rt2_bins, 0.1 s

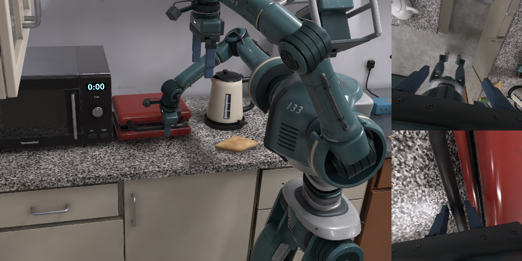R 326 -570 74, 1 -37 -93, 2 -93 37, 33. L 352 -10 526, 0 0 -100, 0 -100 0, 110. Camera 668 1105 915, -24 -86 -44, -97 24 5

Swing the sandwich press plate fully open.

0 128 128 128 128 128 128 212 128 128 128 128 128 128 0
